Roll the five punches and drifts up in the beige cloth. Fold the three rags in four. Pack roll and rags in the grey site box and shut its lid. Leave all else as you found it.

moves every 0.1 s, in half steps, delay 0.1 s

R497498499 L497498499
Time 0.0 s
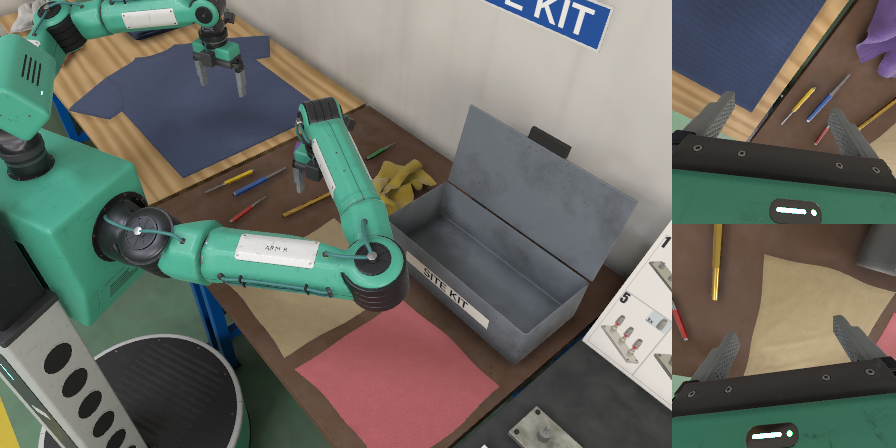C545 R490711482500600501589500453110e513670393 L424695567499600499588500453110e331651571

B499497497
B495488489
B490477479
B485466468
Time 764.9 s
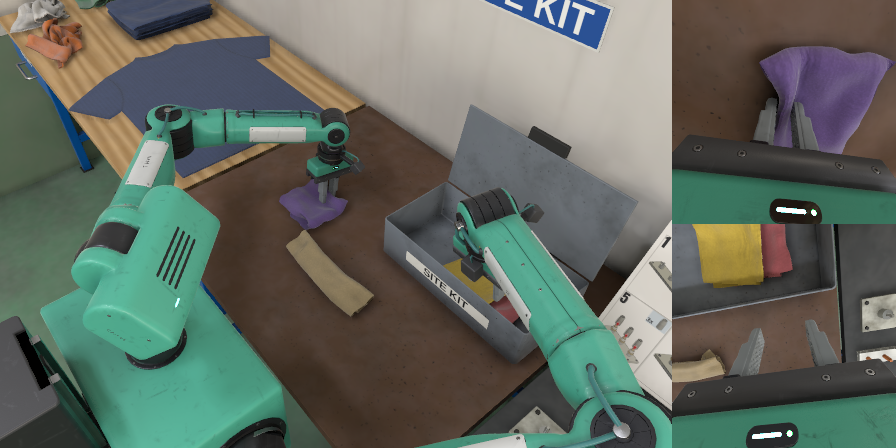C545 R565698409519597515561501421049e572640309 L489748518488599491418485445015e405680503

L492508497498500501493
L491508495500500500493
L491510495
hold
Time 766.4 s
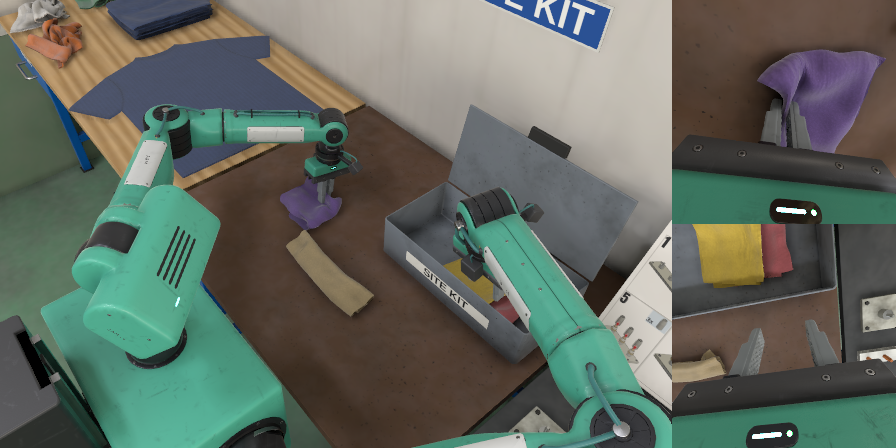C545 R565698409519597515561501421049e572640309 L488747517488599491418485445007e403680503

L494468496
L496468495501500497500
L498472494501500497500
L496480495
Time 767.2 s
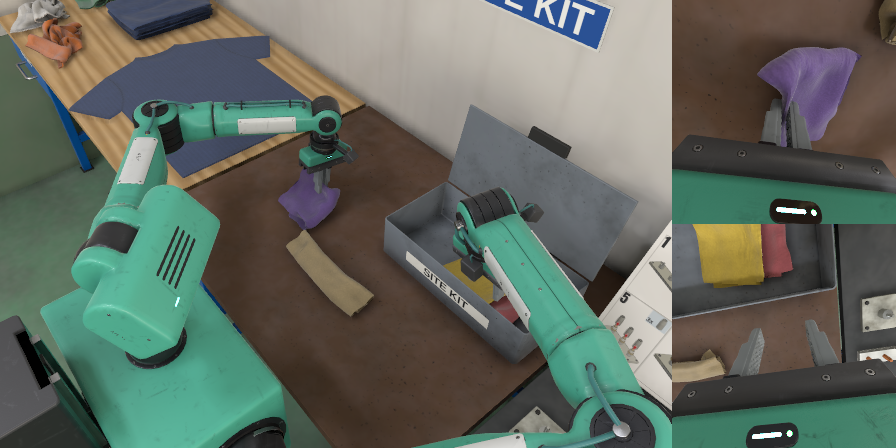C545 R565698409519597515561501421049e572640309 L486738516491599493418489444007e399677503

hold
L498484494502500499500
L494468490503498497500
L490452485503496497500e484478498
L489440483505494496500
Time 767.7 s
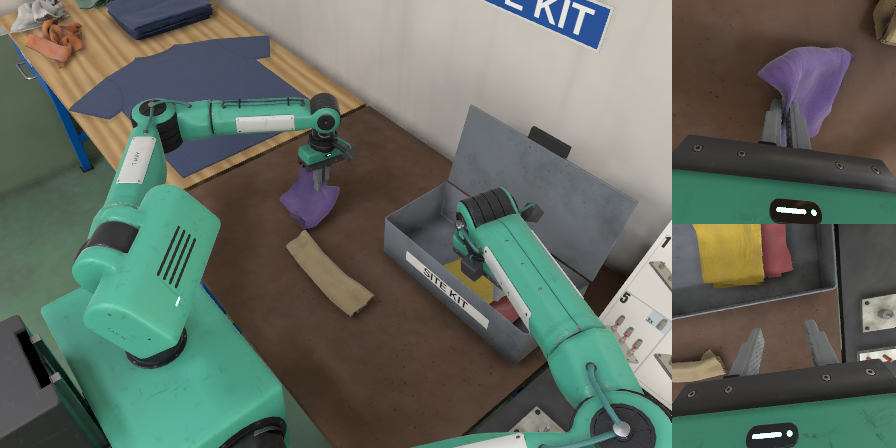C545 R565698409519597515561501421049e572640309 L486734515492599494418490444007e397676503

L493436483504492494500
L496440484502492495500
L501448487503488497500
L507456486504484499500
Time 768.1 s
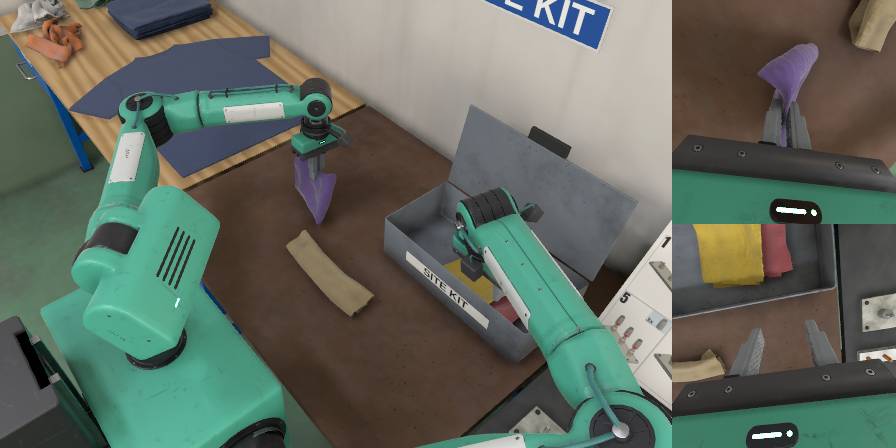C545 R565698409519597515561501421049e572640309 L484721512496600496421495439007e393671503

L510458483501482497500
L515460479501478497500
L516462474501472497500
L519462473501468497500
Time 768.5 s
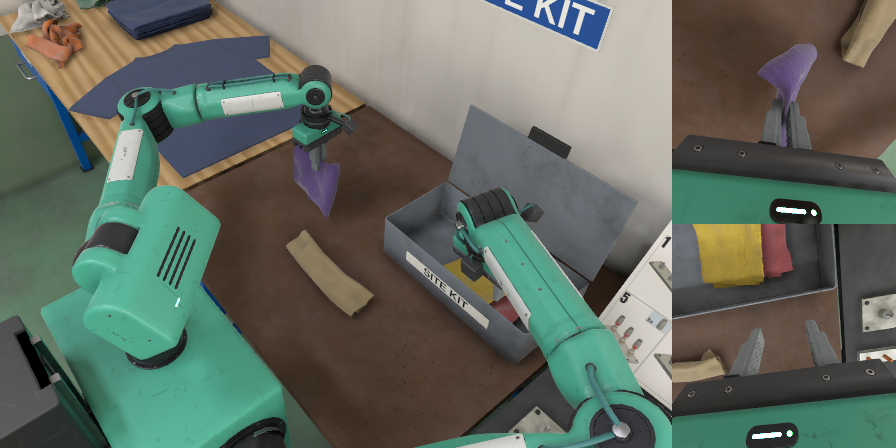C545 R565698409519597515561501421049e572640309 L487711508498600498432497427007e395668502

L521464470501468497500e519480499
L522468470499468498500e521478498
L522470470499466496500
L521474470499466498500
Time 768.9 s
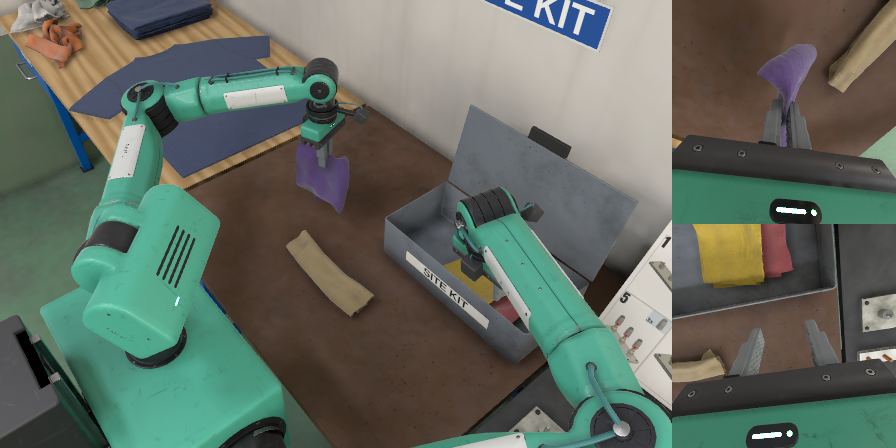C545 R565698409519597515561501421049e572640309 L491705503501600498450499413007e398664502

L521476470497470499500
L522478470497472499500
L522482470497472499500
L526482468497470499500
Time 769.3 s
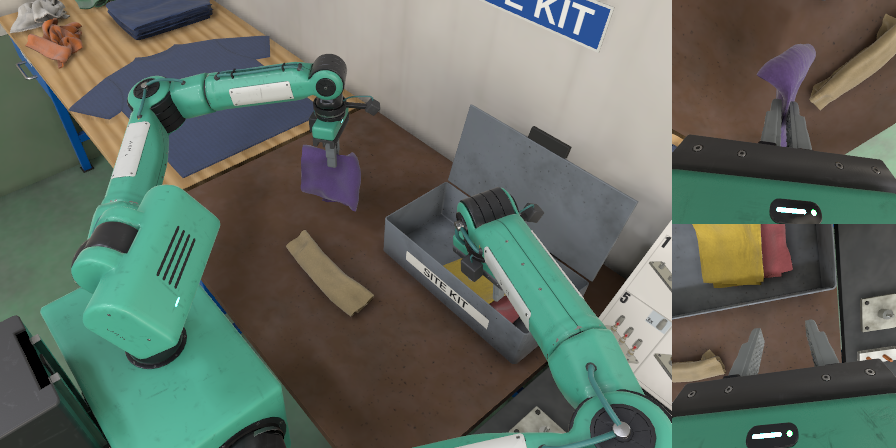C545 R565698409519597515561501421049e572640309 L496700497502600497472498404007e403662502

L530482467498470501500
L534484465498468501500
L534484467497468499500e538482494
L534484467497468499500e538480492
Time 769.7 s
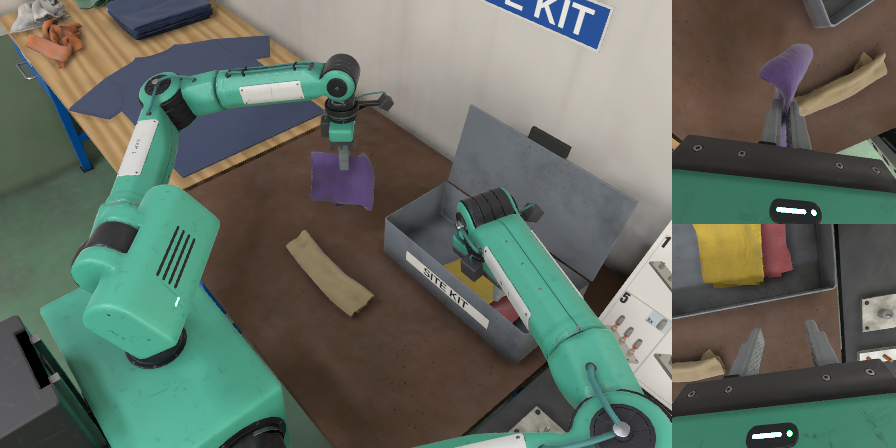C545 R565698409519597515561501421049e572640309 L503696489503600496496496400007e410659501

L534484467498470501500
L534486467498470501500
L533488470497472499500
L528490474497476499500
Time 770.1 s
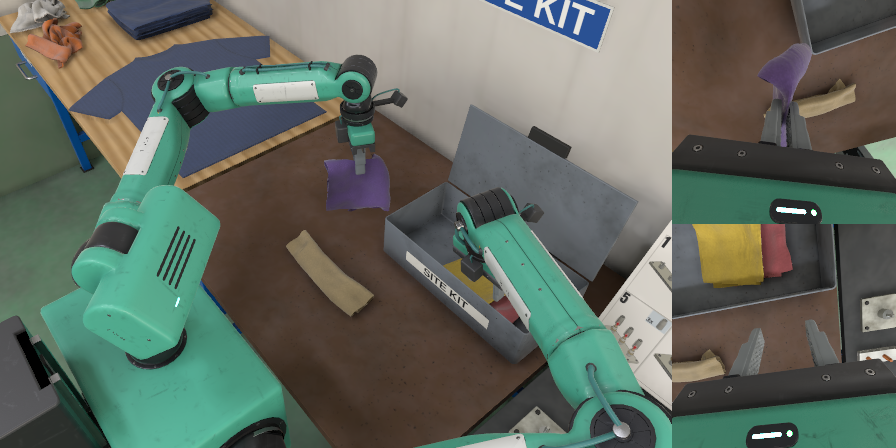C545 R565698409519597515561501421049e572640309 L511693482503600495520495402007e418655499

L524490478498480501500
L521492481500484500500
L514494486499488498500
L507494491499492498500
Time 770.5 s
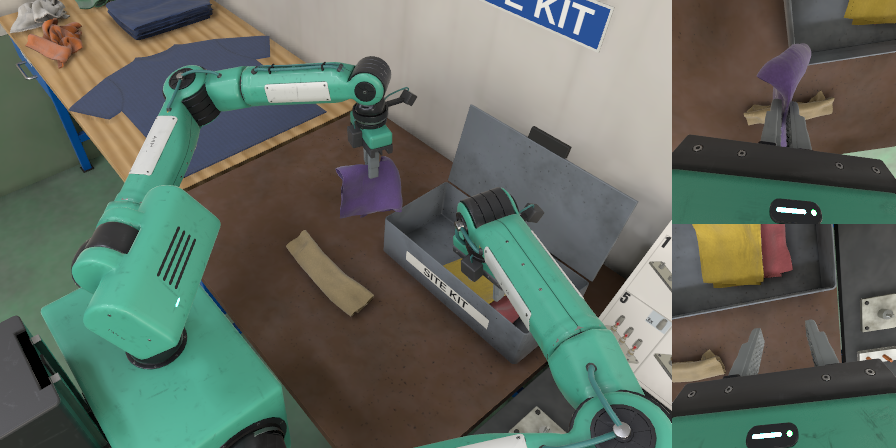C545 R565698409519597515561501421049e572640309 L517692477504600495535494407007e424654497

L502496495
hold
hold
hold
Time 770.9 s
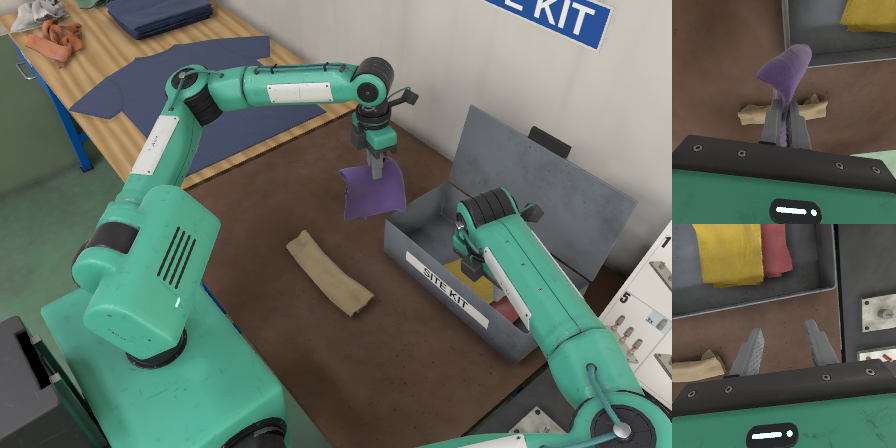C545 R565698409519597515561501421049e572640309 L518691476505600495539493408007e425653497

hold
L498500501
hold
hold
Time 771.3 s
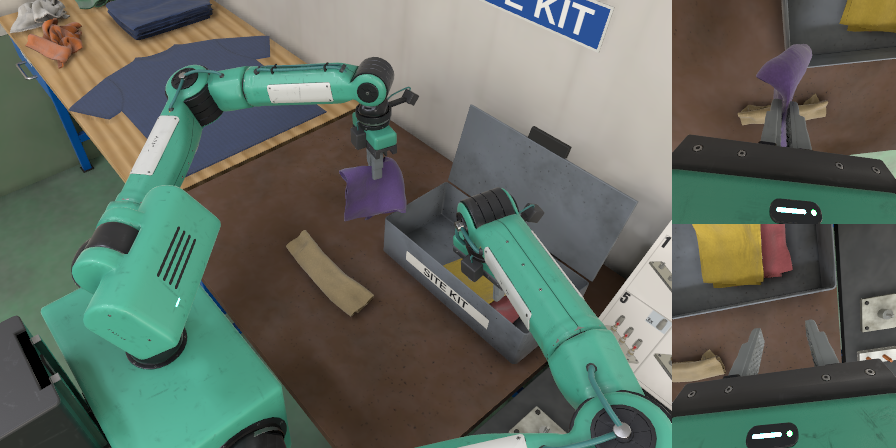C545 R565698409519597515561501421049e572640309 L518692477505600495539493408007e425653497

hold
hold
hold
hold
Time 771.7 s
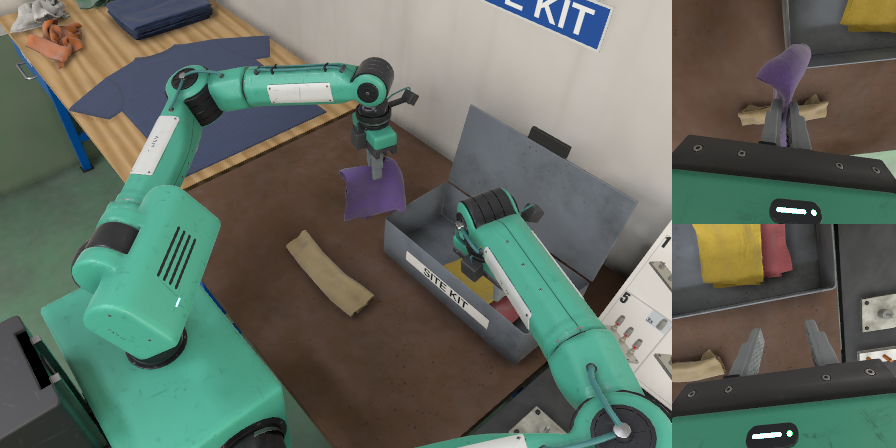C545 R565698409519597515561501421049e572640309 L518692477505600495539493408007e425653497

hold
hold
hold
hold
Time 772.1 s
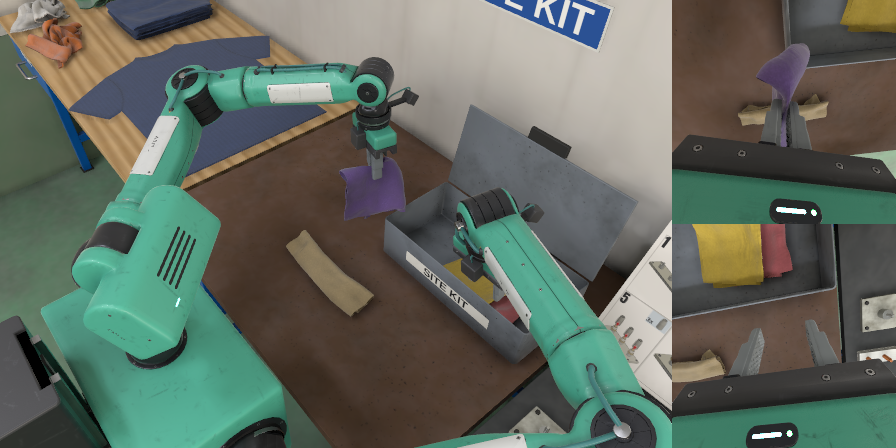C545 R565698409519597515561501421049e572640309 L518692477505600495539493408007e425653497

hold
L505498496500498500500
L514498492500496500500
L529498486498494501500
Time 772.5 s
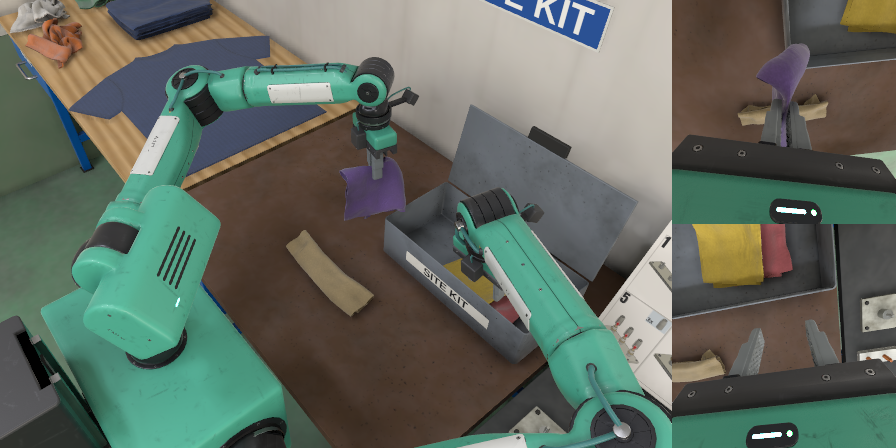C545 R565698409519597515561501421049e572640309 L518692477505600495539493408007e425653497

L541498484498492501500e544490485
L553498481500492500500
L560498477499490498500
L565500474497488499500
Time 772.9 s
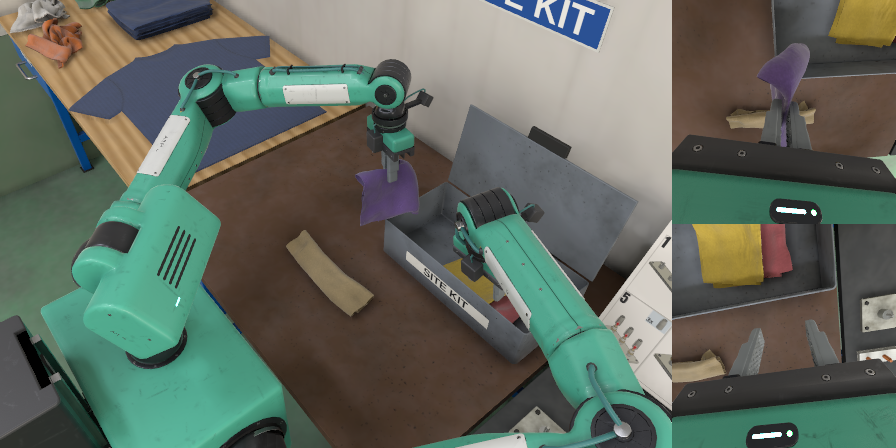C545 R565698409519597515561501421049e572640309 L527692473504600494544493410007e434652494

L568500475497488499500
L571500472497488499500
L568500471497490499500e569498462
L563500473499492498500e562494461
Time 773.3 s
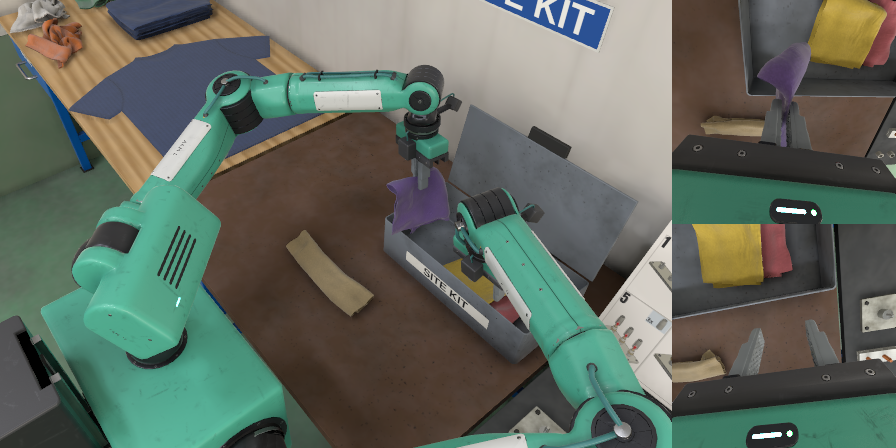C545 R565698409519597515561501421049e572640309 L543692468505600492552491415007e449652487

L558500473499492498500
L558504473499492498500
L560512472499494498500
L559520470499494498500
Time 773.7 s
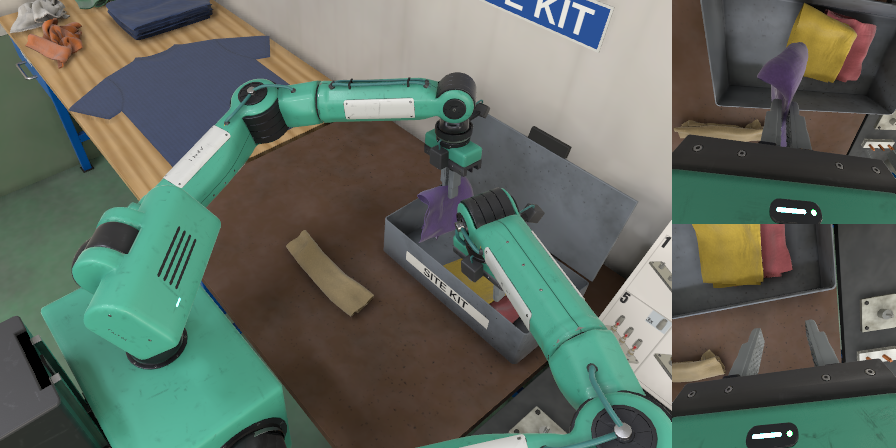C545 R565698409519597515561501421049e572640309 L559693461506599492557490419007e465652476

L559528470498494501500
L555532472498494501500
L547534473499496498500
L534534478
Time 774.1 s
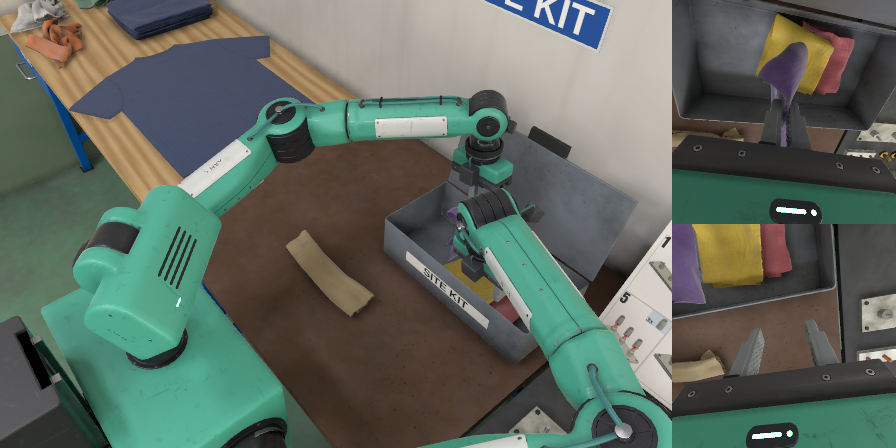C545 R565698408519597515561501421049e572640309 L570699455506599490561489421007e474656468

L521534483499498498500e527520476
L515540488e519522484
L513542489499500496500e513524490
L507536491
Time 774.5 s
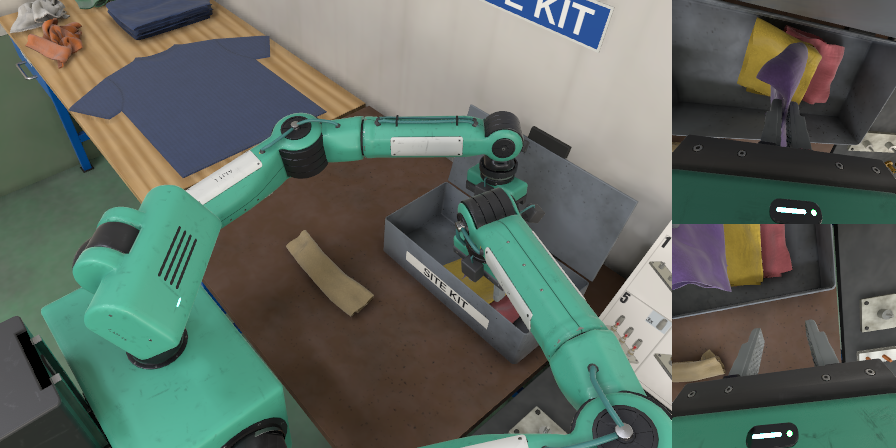C545 R565698408519597515561501421049e572640309 L577709450507599490561488422007e480661462

L502526495
L499512498499500498500
hold
hold
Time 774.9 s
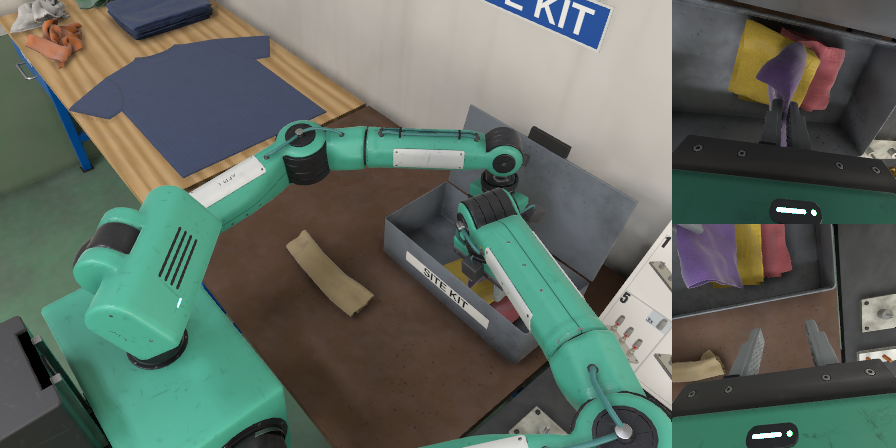C545 R565698408519597515561501421049e572640309 L579714449508599489561487422007e481664463

hold
hold
hold
L496496501
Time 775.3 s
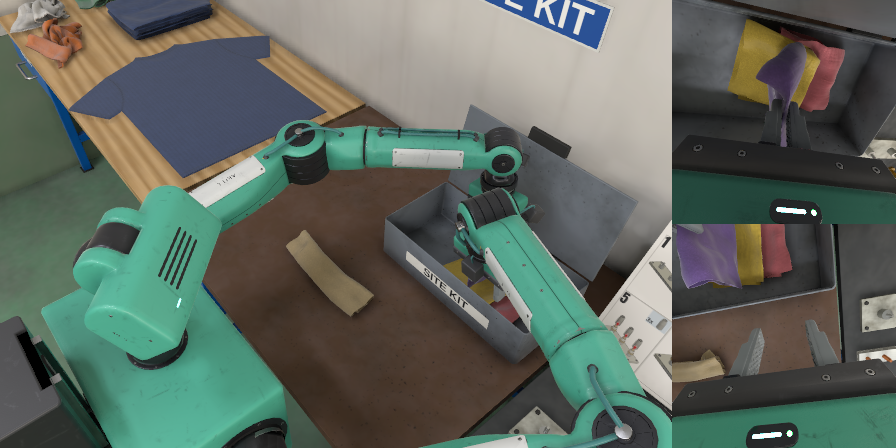C545 R565698408519597515561501421049e572640309 L579714449508599489561486422007e480664463

hold
hold
L496498500
hold
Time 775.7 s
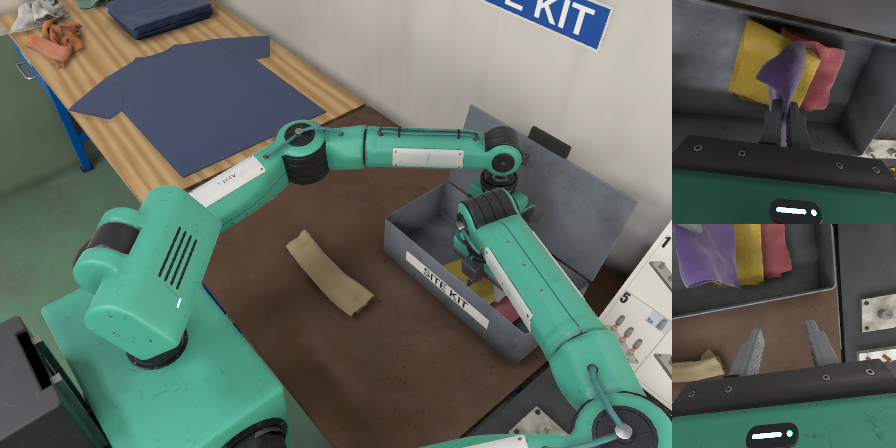C545 R565698408519597515561501421049e572640309 L579714449508599489561486422007e480664463

hold
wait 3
L496504501
L496514501
L496522501
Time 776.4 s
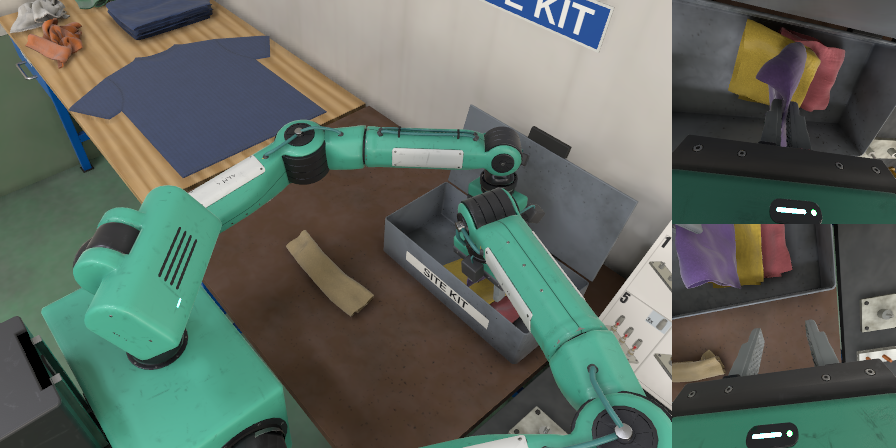C545 R565698408519597515561501421049e572640309 L578714449508599489561486422007e480664463

L496526501
L494526502
L491524506497500499500
L487522511497500497500
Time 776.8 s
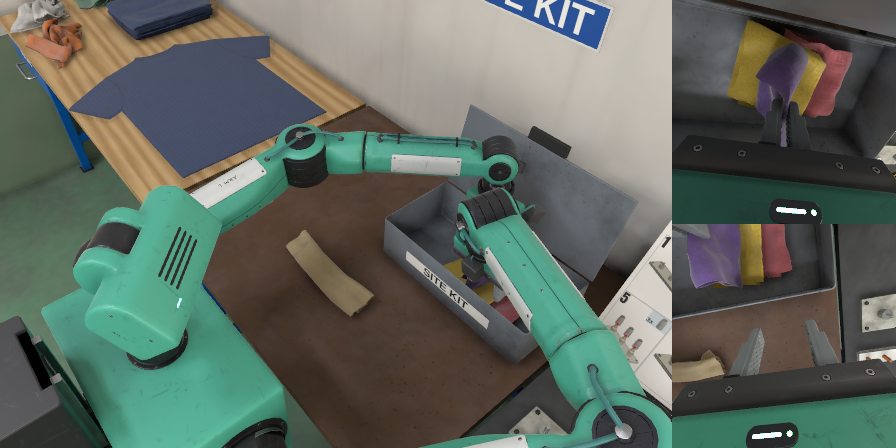C545 R565698408519597515561501421049e572640309 L578720450508599489561486422007e480667464

L484520515497500497500
L482518520497498497500
L478518521497500497500
L478520521497500497500e481514523
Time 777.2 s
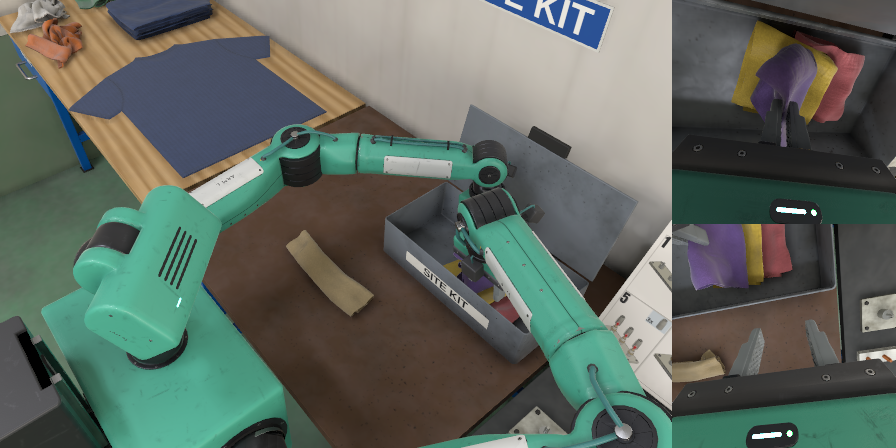C545 R565698408519597515561501421049e572640309 L576725453510599487561483423007e476670469

L480520521497500497500e484512519
L482520520497500497500e485514517
L482520520497500497500e487518516
L480520521e484514515
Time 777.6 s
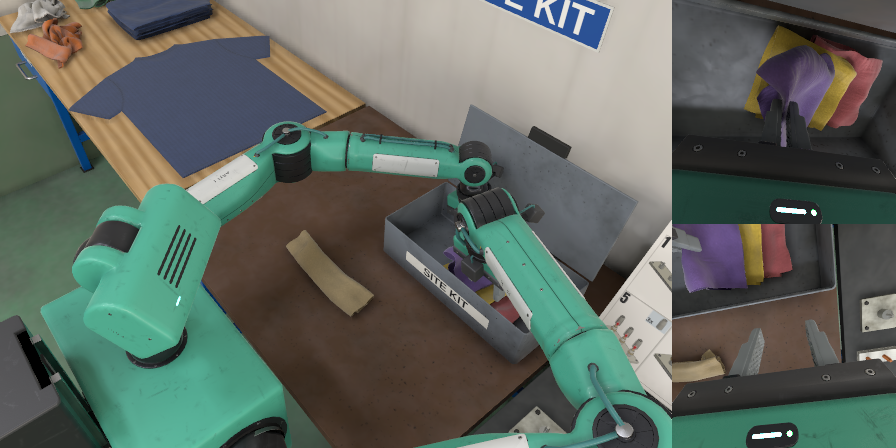C545 R565698408519597515561501421049e572640309 L572730458512598484561480423007e471673475

L480520521497500499500
L481518518497500499500
L483516517
L483516517499500498500
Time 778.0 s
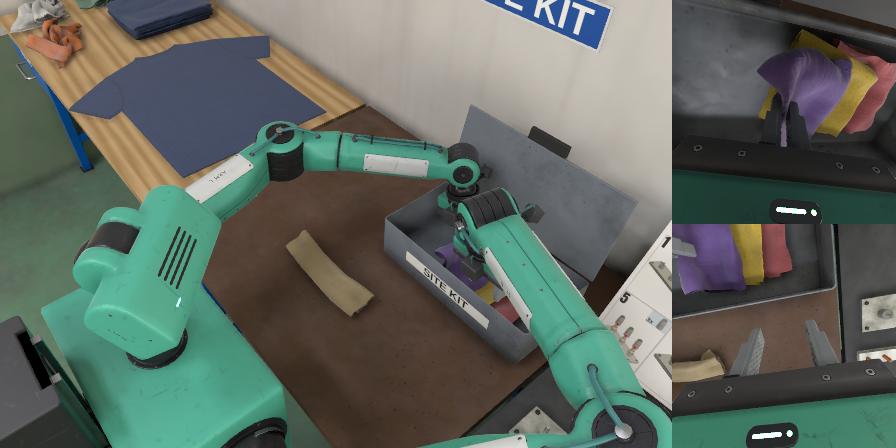C545 R565698408519597515561501421049e572640309 L568735463513598482560478423007e467675479

L483516517
L483514517497500499500
L484512515497500499500
L488510513
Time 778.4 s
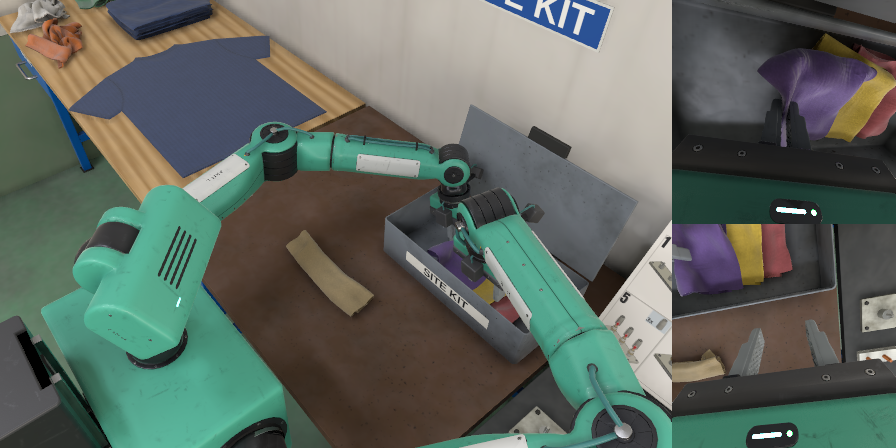C545 R565698409519597515561501421049e572640309 L565739467514597481560477423007e464678482

L492506507
L494502502
hold
hold
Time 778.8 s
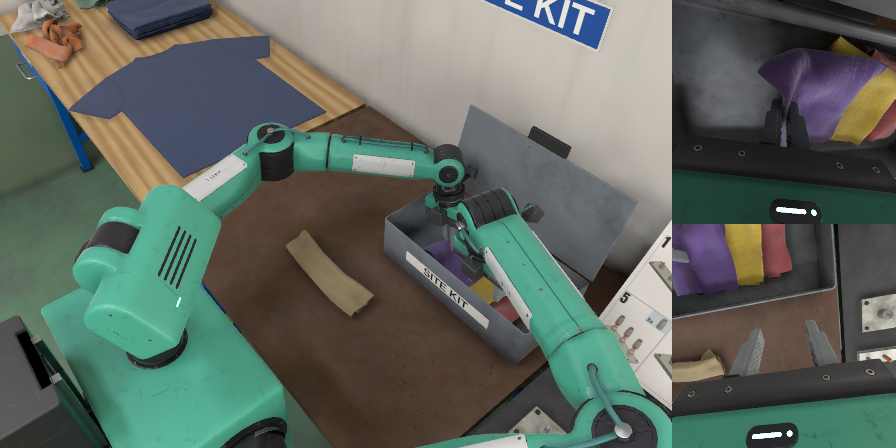C545 R565698409519597515561501421049e572640309 L563741469514597481560476424007e462679483

hold
hold
hold
L499498498
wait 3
L497498499499500498500
L496498500
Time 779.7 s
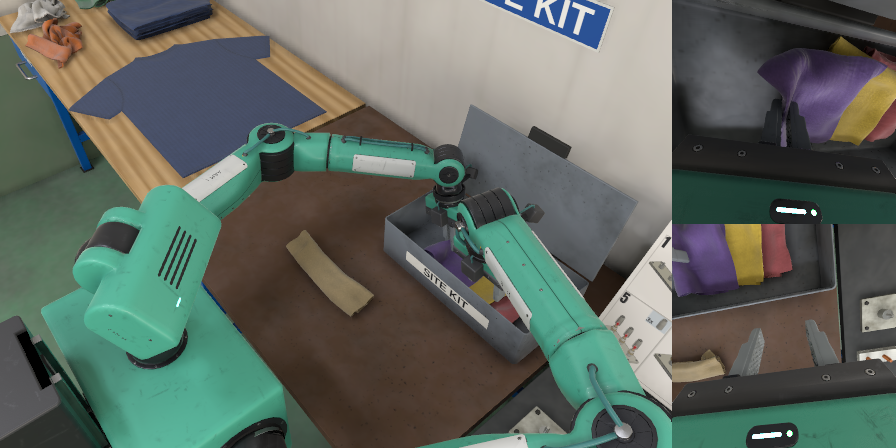C545 R565698409519597515561501421049e572640309 L564741469514597481560476424007e462679483

hold
L496498501502500499510
L496496501
L495496504503500501512
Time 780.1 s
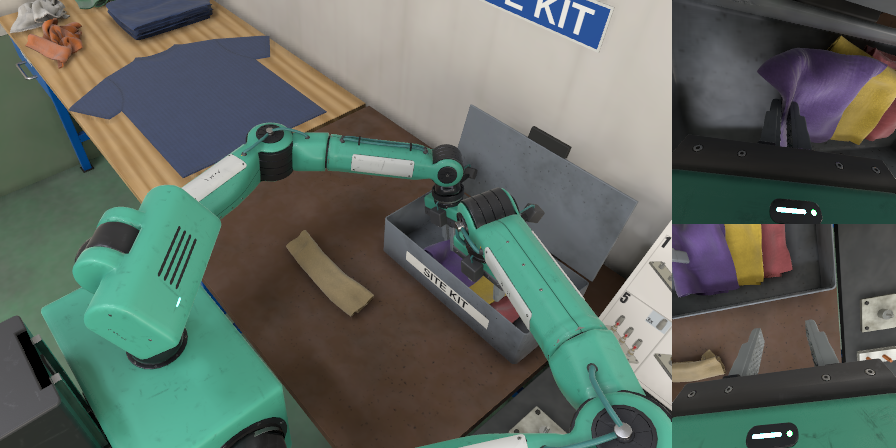C545 R565698409519597515561501421049e572640309 L563741469515597481560476423016e461679484

L495496504503500503500
L495496504503500503506
L493496505503500503500
L491496506503500503500
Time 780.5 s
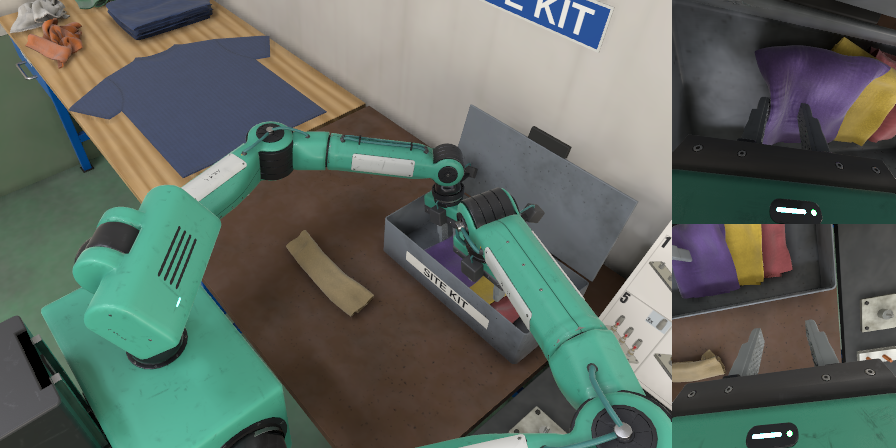C545 R565698409519597515561501421049e572640309 L563741470513598483560478423034e462679483

L490496508506500504500
L489496511509500507500
L486494514513500510500
L482492516515500511500
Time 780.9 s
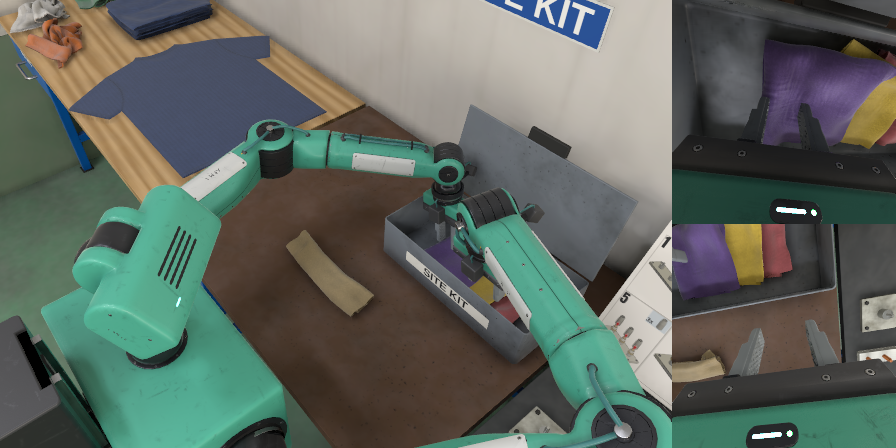C545 R565698409519597515561501421049e572640309 L561740472510599488561484422034e462677483

L483490517515500511500
L483488517513500510500e509482490
L486486514e502482495
L488476509503500501500e500488500
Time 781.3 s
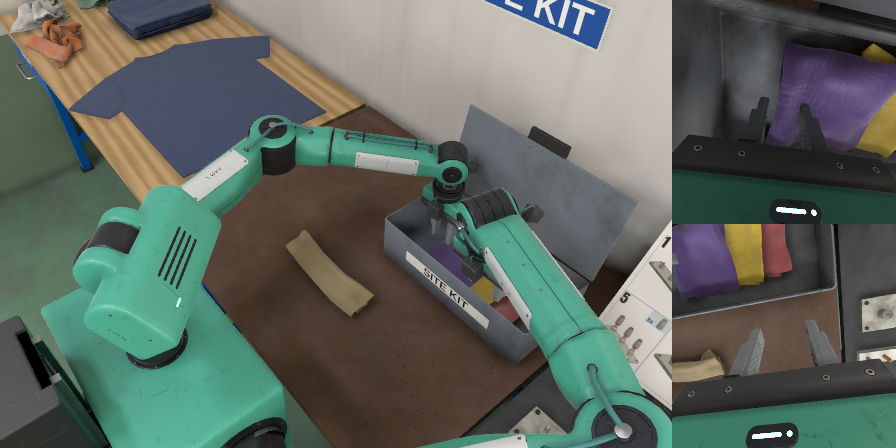C545 R565698408519597515561501421049e572640309 L558739476501600499561498421034e464673482

L490458506e498484501
L491442504501500502503e499474496
L491430499
L493426494500502500500
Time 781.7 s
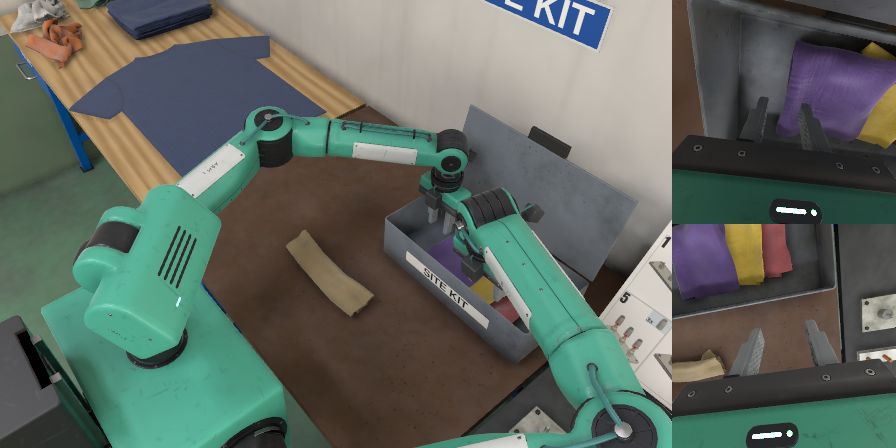C545 R565698409519597515561501421049e572640309 L556730478500600500561500421037e462668482

L495422487500506500500
L493420483500510500503
L493430483500510500500
L495448487500508500500e503474490
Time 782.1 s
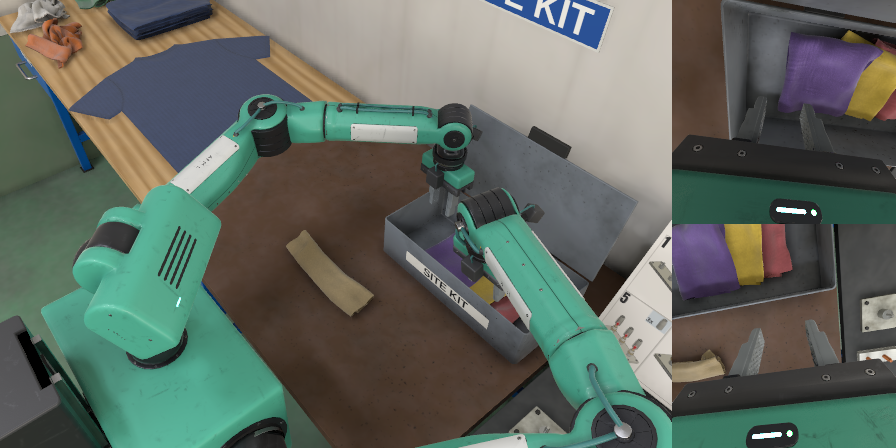C545 R565698409519597515561501421049e572640309 L555713475500600500558500418040e461660481

L496474491500506500500
L497490497
hold
hold
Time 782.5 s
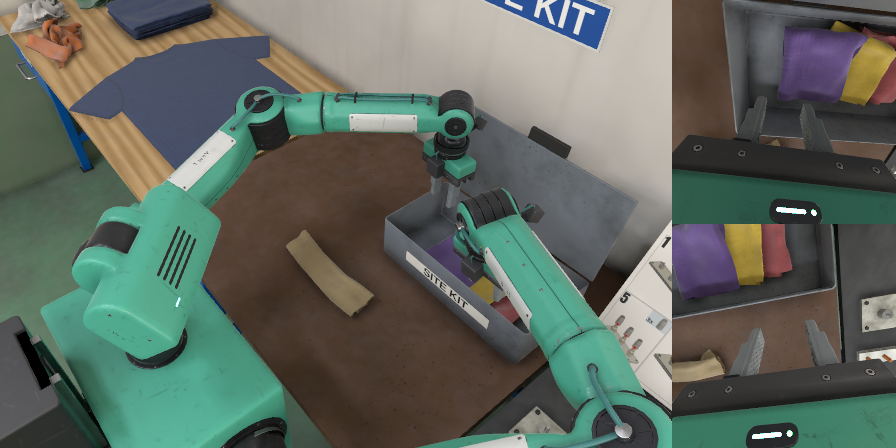C545 R565698408519597515561501421049e572640309 L555706473500600500554500416040e461656480

R494498500500502500500 L494500500500502500500
R489500500501506502503 L486498501500506500504
R481502501501512504500 L475498503500510500500
R475502503500518504503 L467496504500514500504
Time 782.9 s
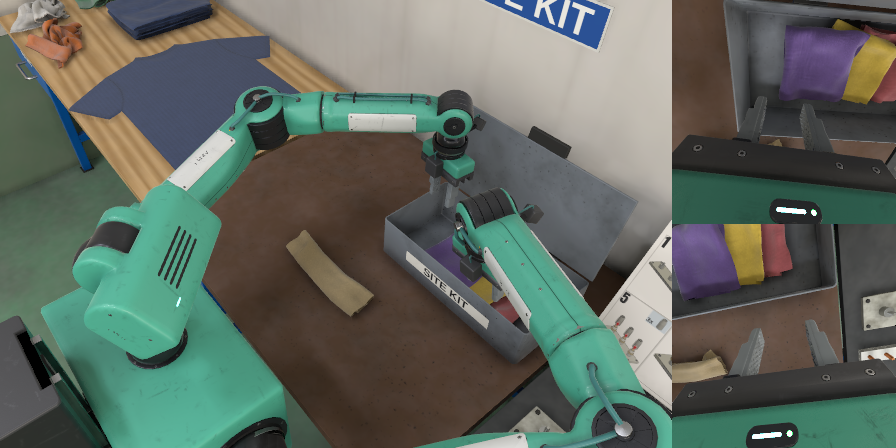C545 R564698409518597515560501420052e572640309 L554706474500600500553500415044e460656481

R469504504500522506500 L459496505500520500500
R464506506500526506503 L452496504500524500505
R460506507499530509500 L446496504500526500500
R458506508499532509504 L443496508500528500506
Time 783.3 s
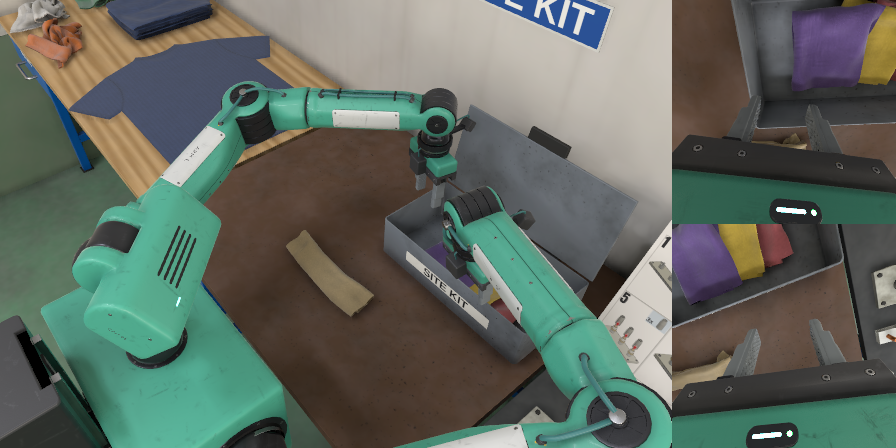C545 R557700410516598512543504410058e571639314 L544706475500600500537500407053e449656488

R455508507499534509500 L438498507500530500500e448498525
R454510508499534509503 L438498505500530500505
R454510509501534508500e489490532 L438496505500532500500
R455510511501534508504 L438496505501532502505
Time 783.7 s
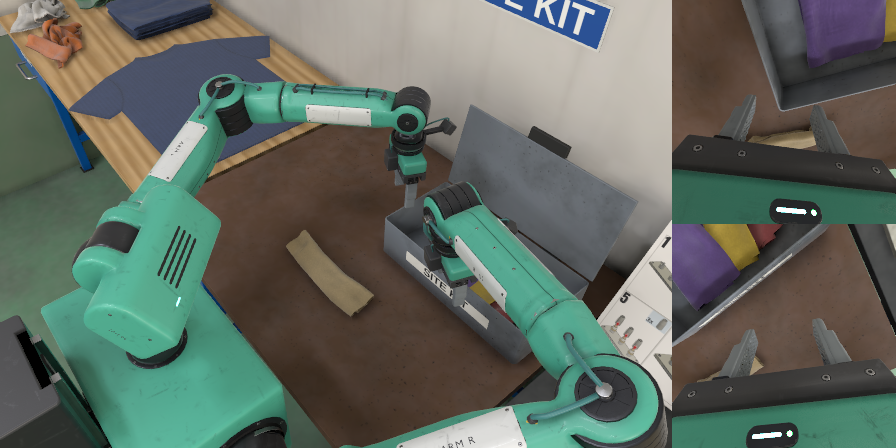C545 R548702412512599508520506402065e570638319 L532706477501600500518500402064e439656493

R457510511498534507500 L439496505501532502500
R459512510498532507503 L443498503500530500503
R462512513500530506500 L445500502500528500500
R463514515500530504504 L446502500501528502505
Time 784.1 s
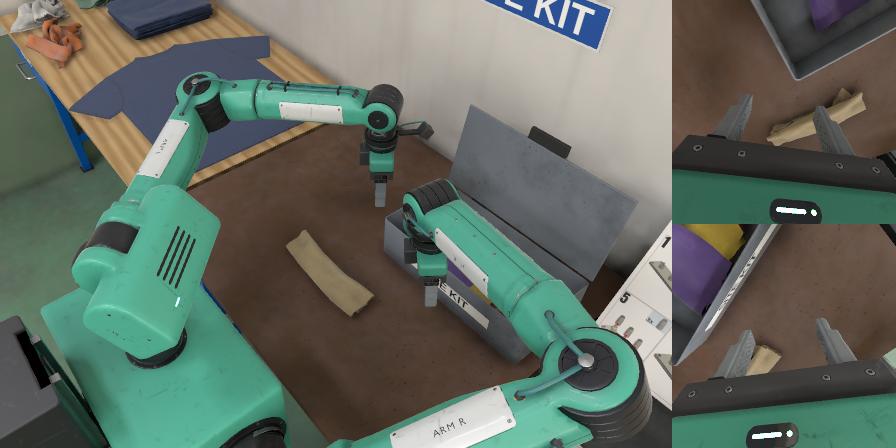C545 R539704415508600506494506400072e568635325 L519705478501600500493500400072e427658497

R462518517500530504500 L445508498501528502500
R460520518500532504504 L442516499498530501504
R457524521500534504500e482496546 L437522499498532501500e444514511
R456528524500534504504 L434526496501534502504
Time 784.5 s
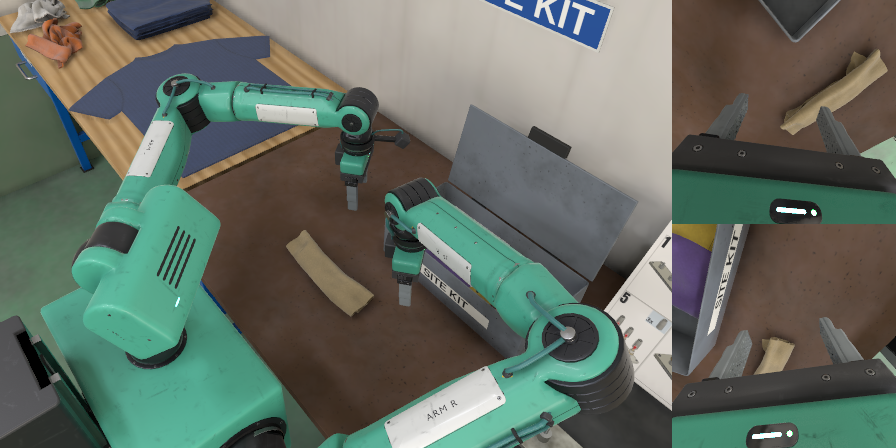C545 R531709419505600504470505405080e565635334 L507708479500600500471500404081e416661500

R456528524500534504500 L434530496501536502500
R456530526499534503504 L438534494500534500504
R458530525499532503500 L439534494500532500500
R459530522499532503504 L440534496500532500503
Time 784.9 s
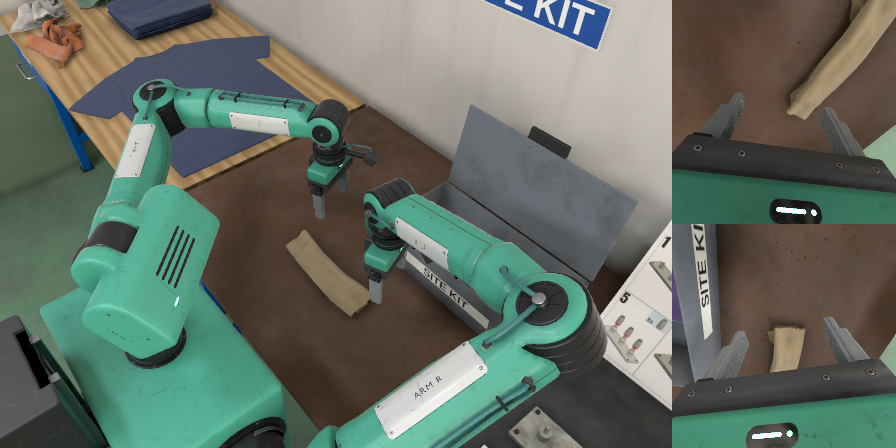C545 R520716426503600501443503418088e560635348 L491716479500600500444500417089e399666502

R463526521499530503500 L447532495500530500500
R467524520499526503500 L453530495501526502500
R472520515501522502500 L459526495501522502500
R477518511501516502503 L467522494500518500503
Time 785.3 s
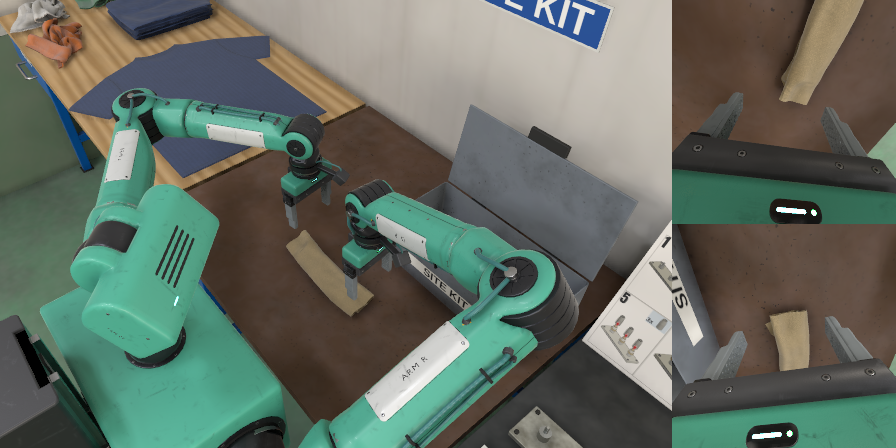C545 R513722431501600500428501430092e556636355 L480722478500600500429500430092e390670502

R484512508501512502500 L476516494500514500500
R491506504500508500500e491500514 L486508497500508500500
R498502501500504500500e494498507 L492502497
hold
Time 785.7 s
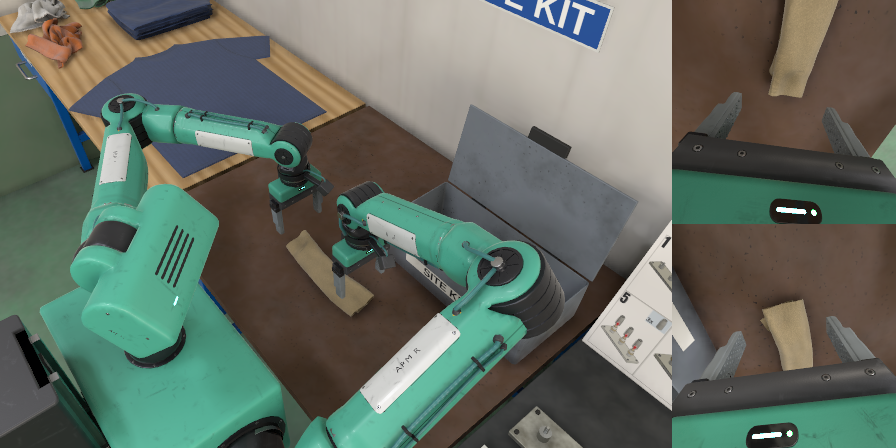C545 R509725433500600499421500438095e554637359 L475727478500600499422500438095e384672502

hold
hold
hold
L501498497
R499498496 L503498497
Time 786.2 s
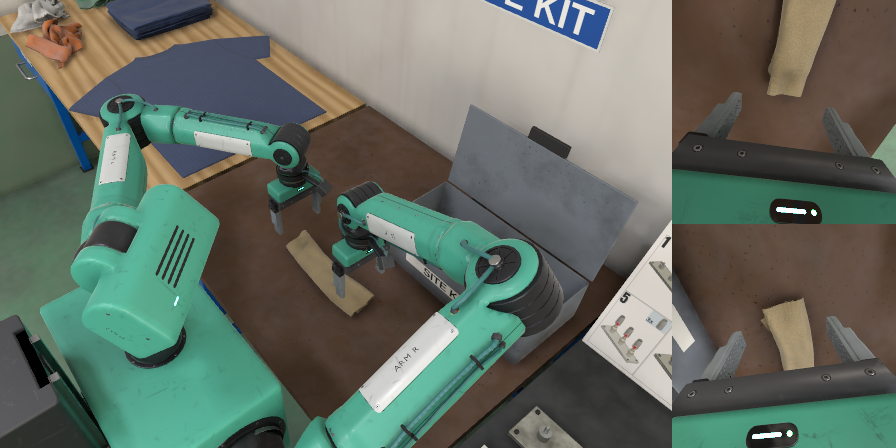C545 R509725433500600500421500438095e554637359 L474727478500600499422500438095e384672501

Le504492500
R499498498
hold
hold
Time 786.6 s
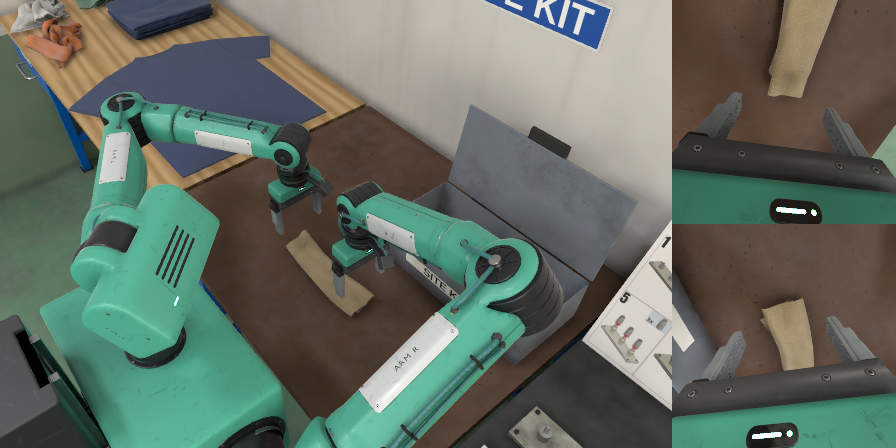C545 R509725433500600500421500438095e554637359 L475727478500600500422500438095e384671501

R499510498500498500500 L499508496501502502497
R500522500500496500496 L498522494501506502492
R499536503502494499500 L500536494500508500500
R497546503503492501496 L500546494502508499490
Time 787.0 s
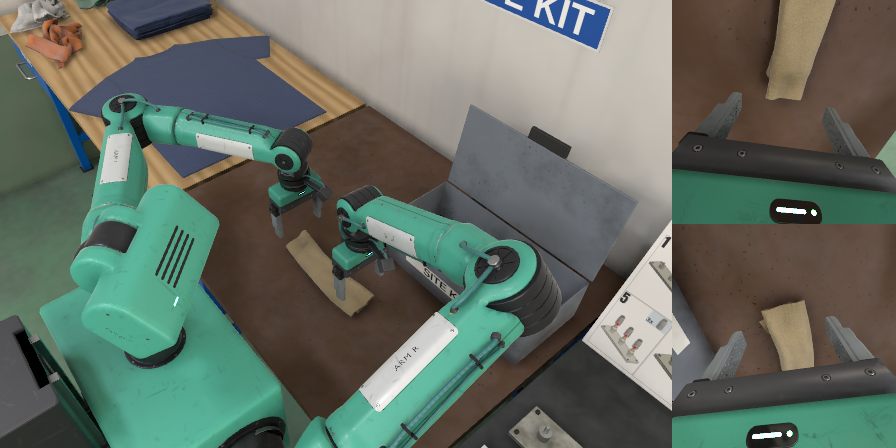C545 R509729434500600500423500437091e554638360 L475730477500600500420499440095e385672502

R498548501501492502500 L500548494502508499500
R500546500 L500544494
R499540498 L499540496500502500500
R499536496 L499536498
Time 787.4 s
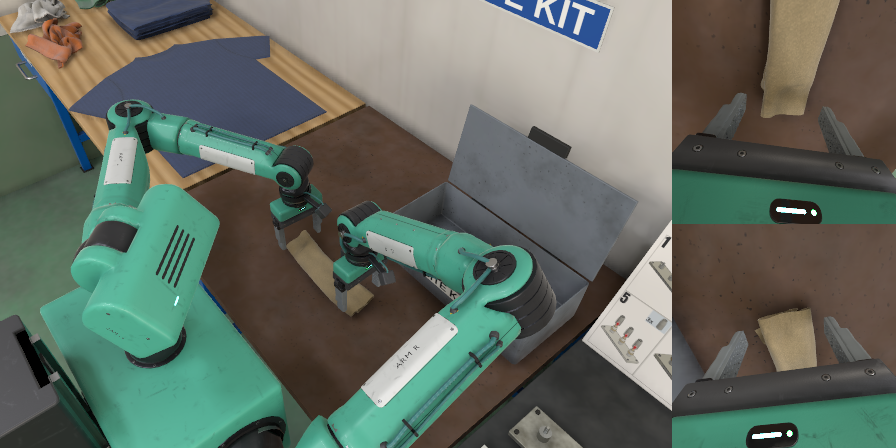C545 R508740435499600500425500433090e555645363 L474741476500600500417500444085e385676502

R499528498 L501526497
R499520498 L499520498
R500510496
L499500498
